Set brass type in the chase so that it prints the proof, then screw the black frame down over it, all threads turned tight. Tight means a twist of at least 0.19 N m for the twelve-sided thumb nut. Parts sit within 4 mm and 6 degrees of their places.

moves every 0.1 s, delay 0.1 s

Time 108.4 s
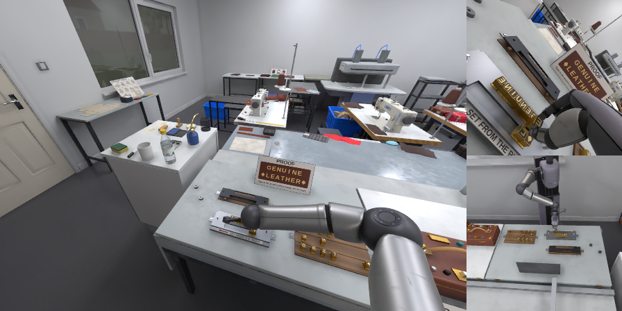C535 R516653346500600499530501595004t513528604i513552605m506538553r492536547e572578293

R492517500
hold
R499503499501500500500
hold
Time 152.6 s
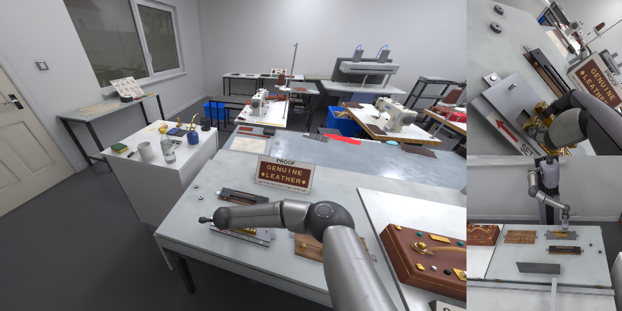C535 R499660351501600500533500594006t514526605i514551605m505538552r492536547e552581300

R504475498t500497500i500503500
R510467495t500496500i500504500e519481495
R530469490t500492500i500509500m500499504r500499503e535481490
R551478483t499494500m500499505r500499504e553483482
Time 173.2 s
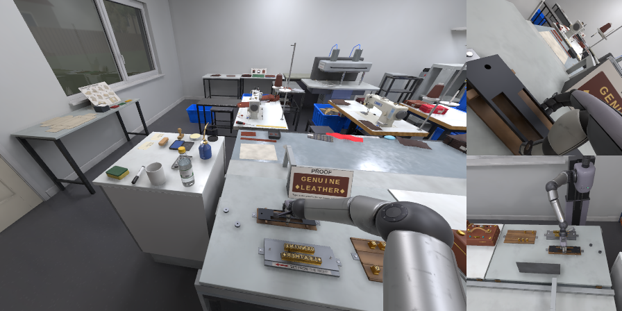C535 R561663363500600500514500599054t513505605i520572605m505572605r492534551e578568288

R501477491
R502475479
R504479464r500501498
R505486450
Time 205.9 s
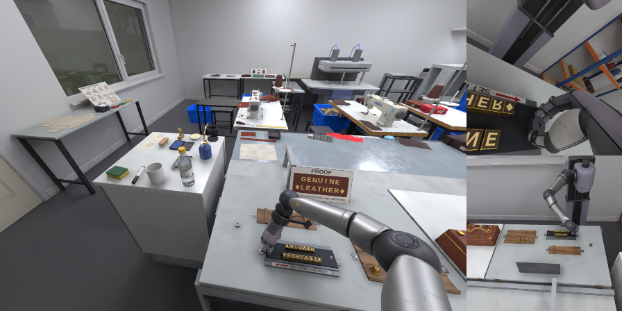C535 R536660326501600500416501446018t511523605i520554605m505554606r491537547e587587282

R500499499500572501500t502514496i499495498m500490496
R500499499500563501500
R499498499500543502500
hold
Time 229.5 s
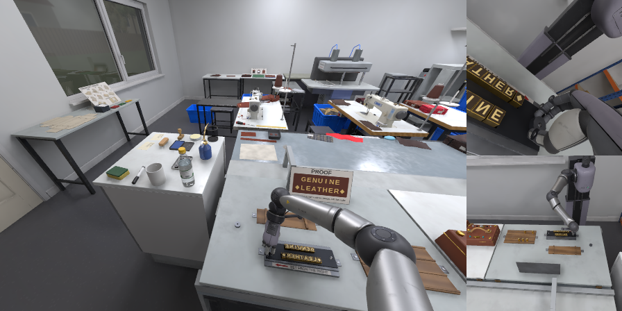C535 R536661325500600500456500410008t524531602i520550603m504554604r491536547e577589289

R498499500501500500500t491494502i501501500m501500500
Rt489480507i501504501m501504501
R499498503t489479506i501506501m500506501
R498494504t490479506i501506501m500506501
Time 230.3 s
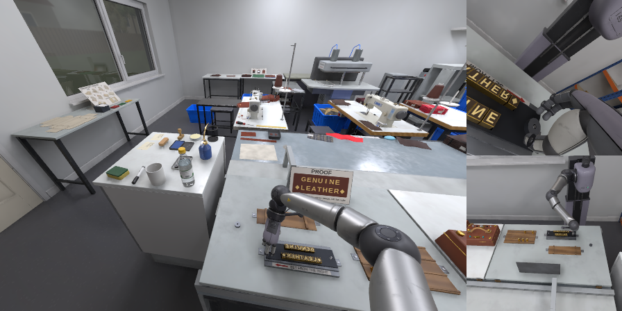C535 R536655325500600500456500410041t511510604i521562605m505564605r491535550e579586289

R500460498t501503500i499503500m500502500r500499504
R500469499499500500500t502505500r500499504
Ri500501500
hold
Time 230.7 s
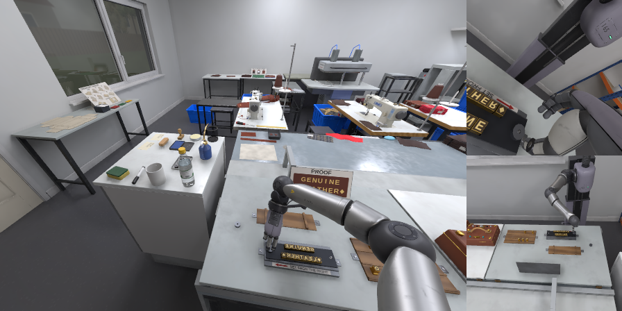C535 R536645326500600500457500410041t512512604i520565605m505566605r491534555e580582288

Rr500500501
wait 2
R498500499501500500500
R497500501502498501500
R496501504506493502500
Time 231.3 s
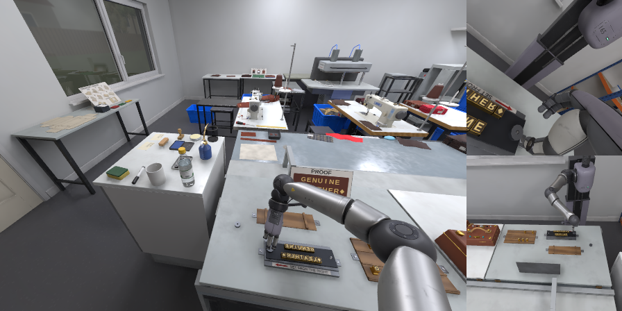C535 R536645326500600500457500410041t512513604i520566605m505566605r491534555e580582288

R493503509510486503500
R489504514515479504500e491492505
R485505518519471504500e488486507
R482505522523463505500e486483508
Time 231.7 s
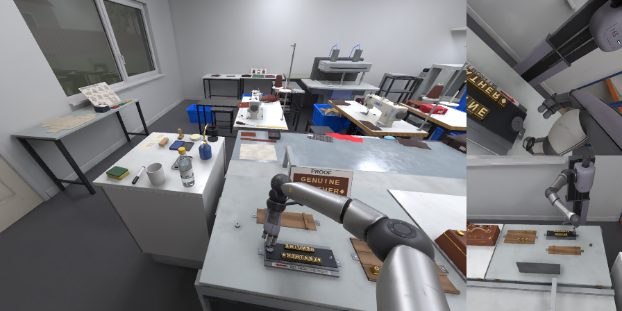C535 R534646329495599511471509405041t512513604i520566605m505566605r491534555e578580290

R480503526526455505500e484480508
R478501529527448504500e482479508
R475498531528440502500e481477507
R472495531528434499500e478475507
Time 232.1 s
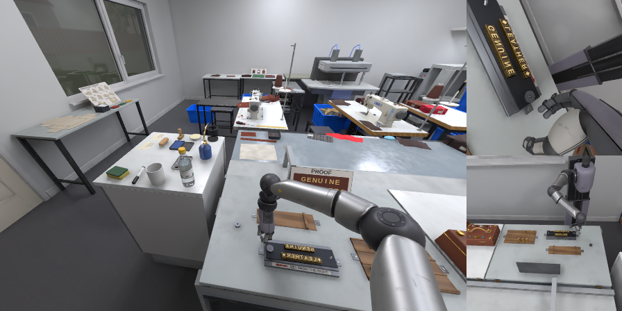C535 R527647339479592532518536409041t512513604i520566605m505566605r491534555e572573292

R470492530527428496500e477473506
R470489528525424492500e476471504
R470487524523421488500e475471503
R472486520521420484500e476470500
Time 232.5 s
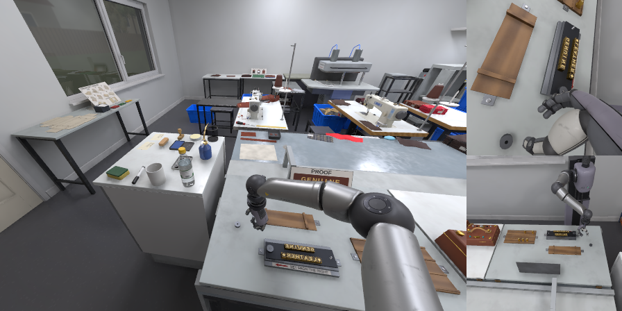C535 R517645349455584532575554462041t512513604i520566605m505566605r491534555e565565294

R474486515518421480500e475470499
R478486511516424476500e476471497
R482487507514429474500e478472495
R486488505512434473500e477475495
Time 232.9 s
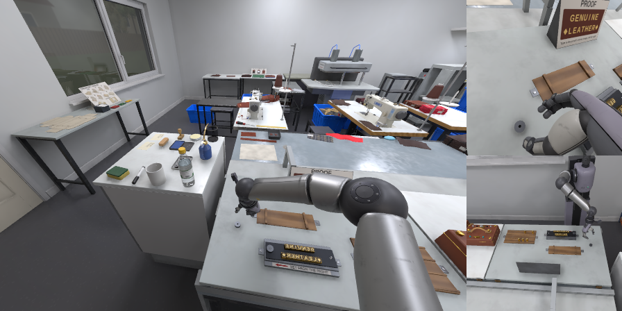C535 R509641353457590509582535546041t512513604i520566605m505566605r491534555e557556294

R490489503510441473500e480477494
R493491502508448474500e483480494
R496492501506457477500e486484494
R498494500505466481500e489487495
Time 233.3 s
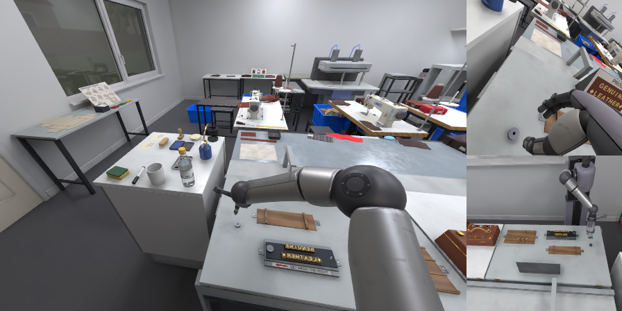C535 R507638354483599499541508591041t512513604i520566605m505566605r491534555e551549292

R499495500503475486500e492491496
R499496499502484491500
R500498499501492495500
hold
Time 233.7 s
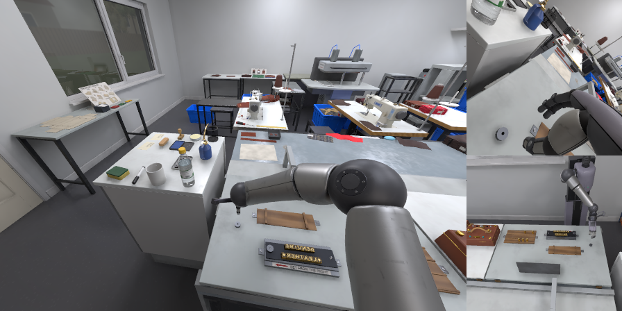C535 R507637354499600500515501599041t512513604i520566605m505566605r491534555e549546291

hold
hold
R498513500
R498527501
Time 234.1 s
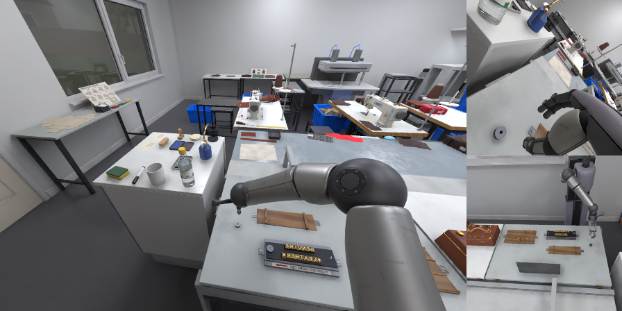C535 R507637355500600500514500599041t512513604i520566605m505566605r491534555e548547291

R497546502
R497556503
R497556502
R498547501
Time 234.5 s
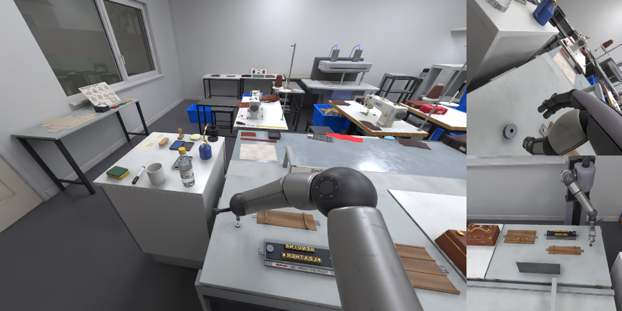C535 R507653355500600500514501599041t512513604i520566605m505566605r491534555e545557296

R499530500
hold
R499505499
hold
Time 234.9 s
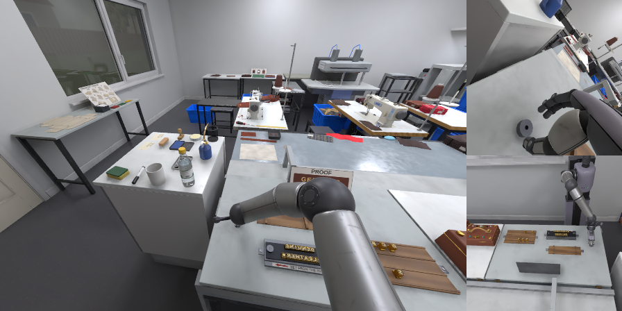C535 R507661356500600500514500599041t512513604i520566605m505566605r491534555e543562298

hold
hold
R499507499t500505500i500495500m500496500
R498514498
R498517498m500496500
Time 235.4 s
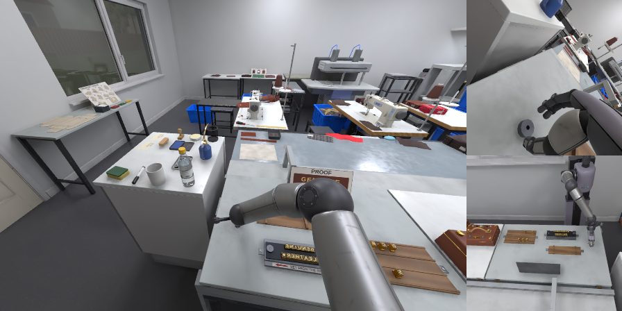C535 R506663356500600500514500599035t513516604i520562605m505563605r491534555e542564299

R498515498t500504500i500496500m500496500
R499509499i500496500m500496500
Rt500503500i500496500m500496500
Rt500503500i500496500m500496500
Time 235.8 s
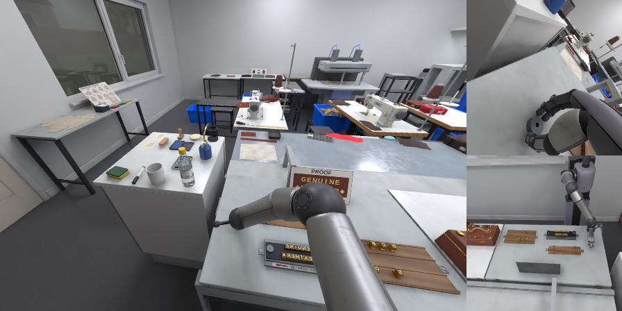C535 R506667355500600500514500599026t513519604i520558605m505559605r491534555e542567299

Rt500503500i500496500m500496500
Rt500503500i500496500m500496500
R500500499500499500500t500504500i500495500m500496500
Rt500499500i500501500m500496500
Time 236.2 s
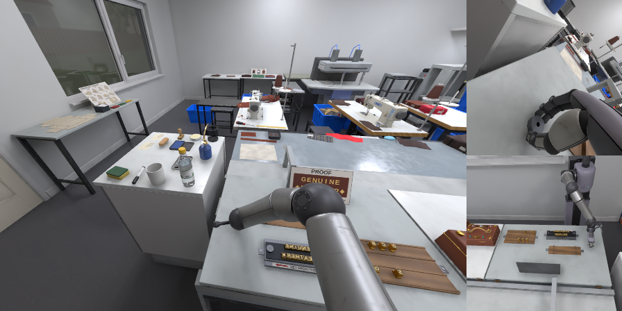C535 R506667355500600500514500599021t513521604i520554605m505555605r491534555e542567299

Rt500501500i500499500m501500500
Rt501506499i499497499m500499499r500500499
R499497500500499500500t501512497i499495498m500497498r500500497
R499485500500497500500t501509498i499496499m500497499
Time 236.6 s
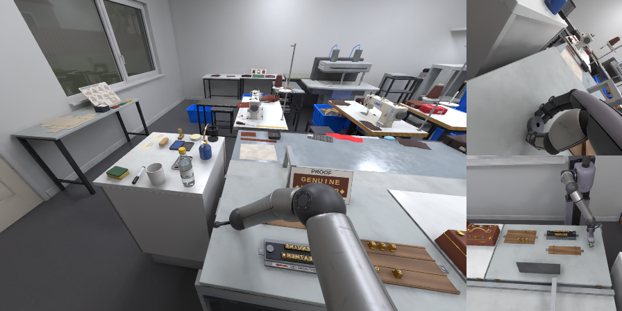C535 R506667355500600500513500599020t513522604i520554605m505554605r491534554e542567299

R502471499500492500500i499496499
R514461494501478500500i499495499m500496499r500500498
R530459486500463500500r500500498e549460480
R547469478500451500500t500508499r500500498e567469475
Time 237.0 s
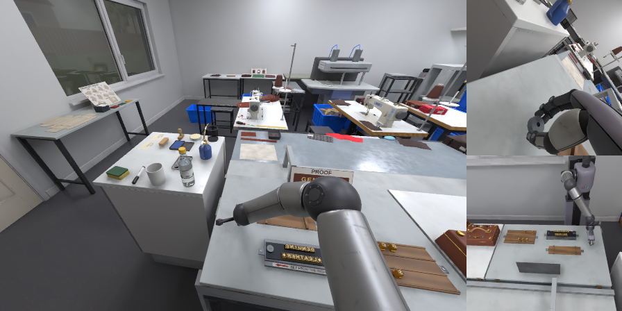C535 R510657354500600500493500600019t513522604i520554605m505554605r491534552e549558296

R560482471500445500500t500510498r500500498
R566493467500442500500t500511497i499494498m500495498r500500498
R569498465500442500500t501512497r500501498
R570499465500441500500t501511497r500501498
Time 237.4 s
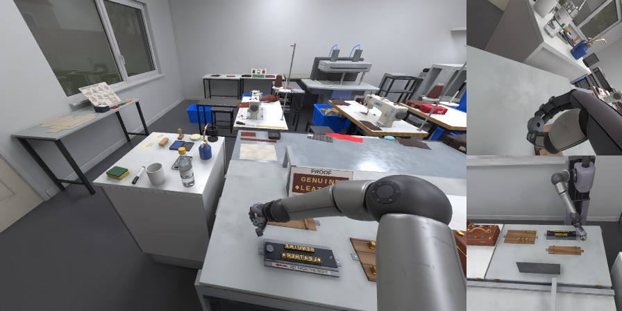C535 R527653347500600501443499582019t512522604i520553605m505554605r491534549e566553289

R572500465499442500500
R573500465499442499500e527511486
R574500465499442499500r500501499e520515492
R573500466499442499500
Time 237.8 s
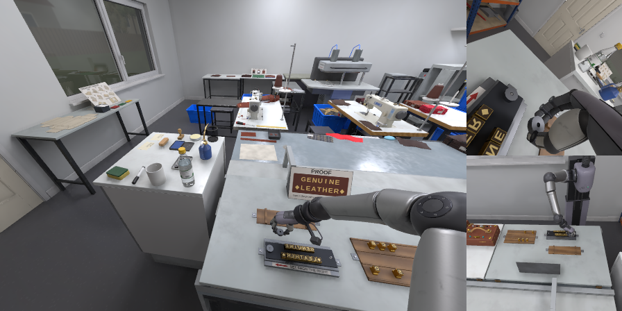C535 R552653335499600501403499523019t512522604i520553605m506554605r491535548e581556281

R573500467499442499500
R573499467499442499500
R571500468499443499500
R563504471499450499500
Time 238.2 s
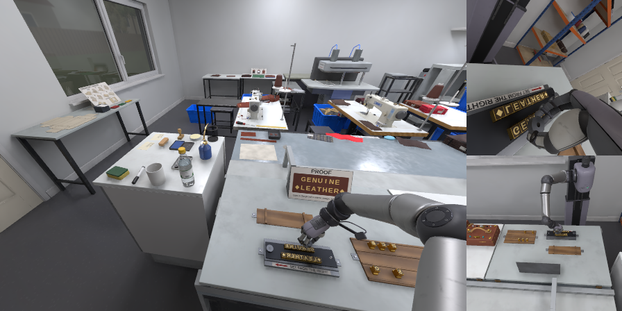C535 R576653324499600501408500460019t512522604i520553605m506554605r491536547e585562281

R551509477499459499500
R533509485500474499500
R517505493500486499500
hold
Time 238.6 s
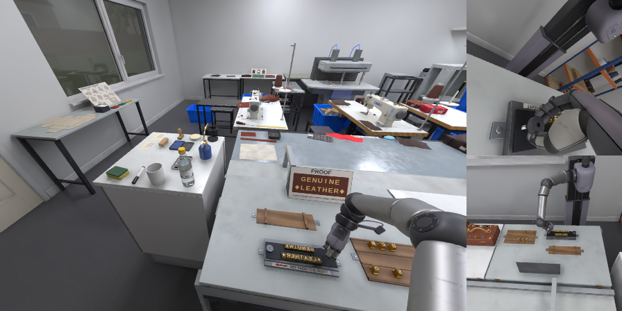C535 R589656318500600500428500430019t512522604i520553605m506554605r491536547e586567281

hold
hold
hold
R499501500
R498503499
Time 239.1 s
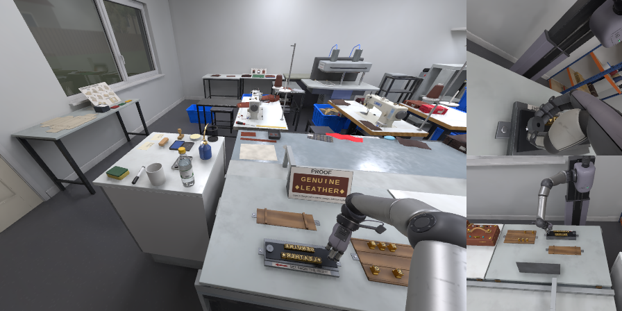C535 R589656318500600500430500429019t512522604i520553605m506554605r491536547e586567282

R498505499
R498506499
R499506500t502511497i500495499m499495498
R499506500
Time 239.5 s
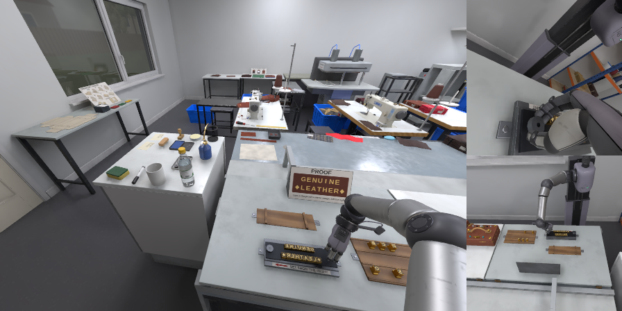C535 R589658318500600500430500429019t512522604i520553605m506554605r491536547e585568282

R499506499
R499505499
hold
hold
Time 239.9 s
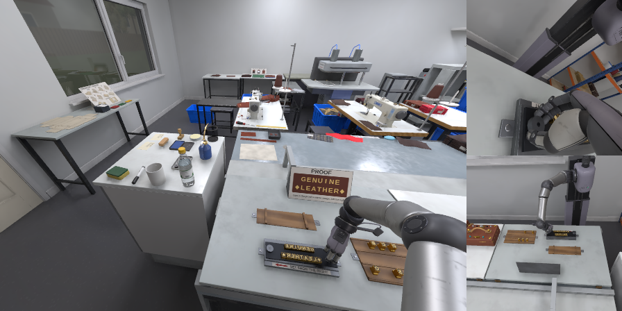C535 R589660318500600500430500429018t513523604i521553605m505554605r491536547e585570283

hold
Rt500512497i499494498m500494498
R499499500500504500500t500513496
R499499500500525500500
R499499500500548500500
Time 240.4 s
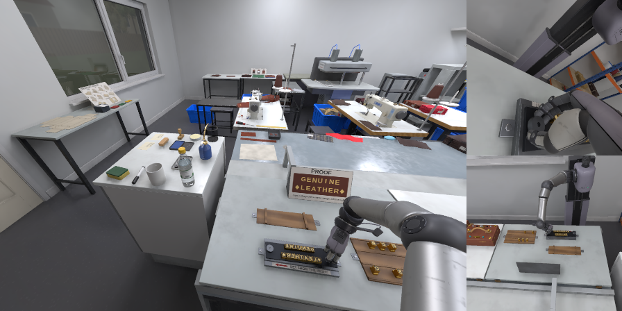C535 R589660318500600500428500431018t513523604i521553605m505554605r491536547e586570282

R500499499501566500500m500493497e528486468
R499499499501575500500
R499499499500578501500
R499499500500579501500
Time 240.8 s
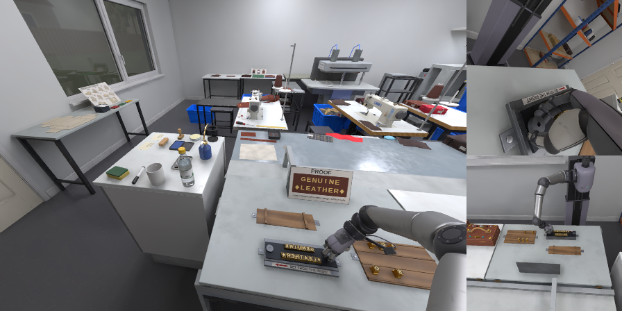C535 R589660318501600500400501494018t512523604i521553605m505554605r491536547e595564270

R499499500500579501500
R499499500500579501500
R499499500500578500500
R499499499500578500500
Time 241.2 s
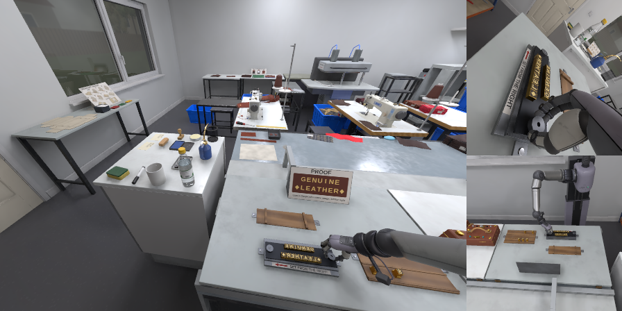C535 R589660318500600500432500573018t512523604i521553605m505554605r491536547e601558256

R499499499500575500500t502514497e517515462
R499499498499573500500e515523473
R499499498499569500500e509524492
R499499499499566499500
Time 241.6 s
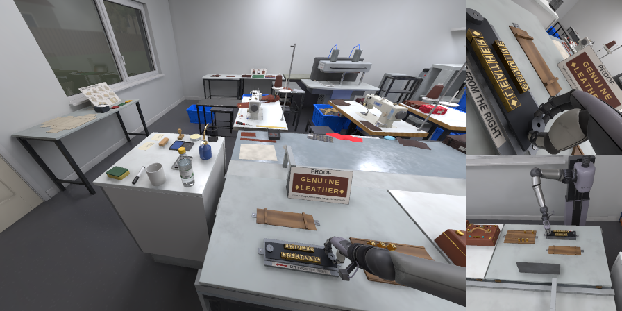C535 R589660319499600500509500600018t512523604i521552605m505554605r491536547e606563246

R499499499500566499500e500522520
R500499499500567499500t504513496
R500499499500571499500
R499499500500574499500
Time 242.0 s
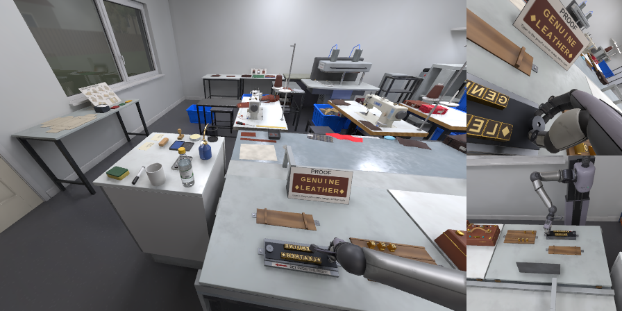C535 R589660318499600500574501567018t513524604i521553605m505555605r491536547e604568256

R498499500500577499500
R498499500500578499500
R498499500500578499500
R498499500500579499500
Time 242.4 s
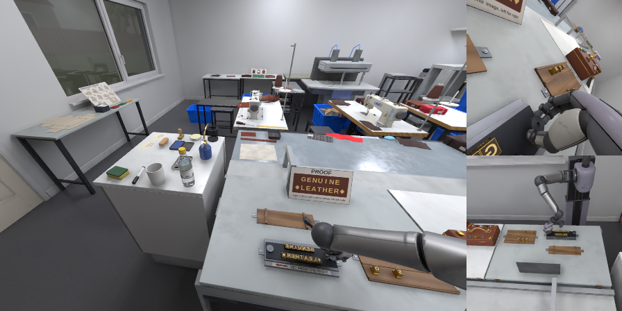C535 R590660318499600500600501499018t514523604i521553605m505553605r491536547e597567269

R498499500500579500500
R498499500500579500500
R498499500500579500500
R498499500500579500500
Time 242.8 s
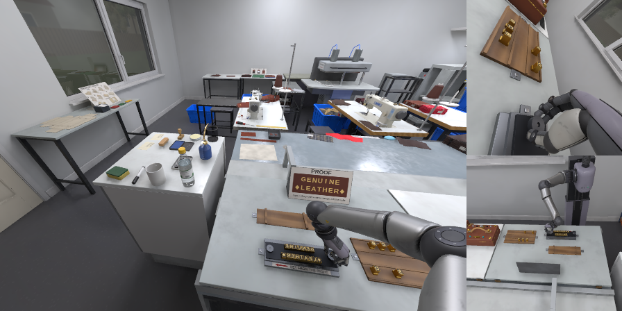C535 R589660318500600500554500416018t513523604i521553605m505554605r491536547e590574279

R499499500500578500500
R499499500500578501500e512519489
R499498500500578501500t500513496i498493498
R499498499500579500500
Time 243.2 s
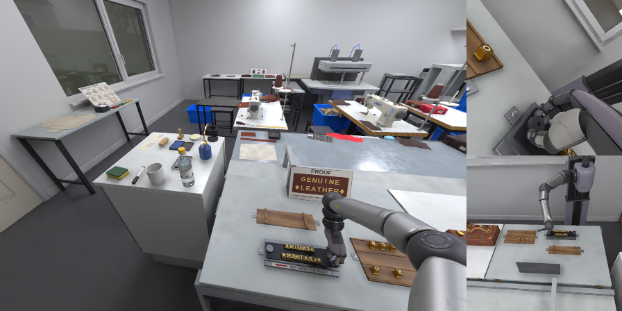C535 R589660318500600500470500405018t514523604i521553605m505554605r491536547e592580277

R499498499500579500500
R499498499500579500500
R499498500500579500500
R500499499500578501500
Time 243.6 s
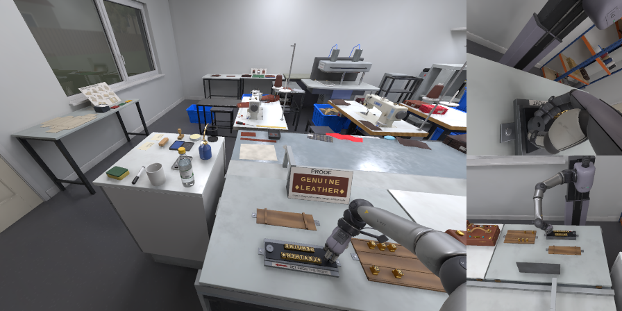C535 R589660318501600500407501462018t512523604i520553605m505554605r491536547e602580264

R499499499500575501500
R499499499500571501500
R499498500501562501500
R499498500501552501500
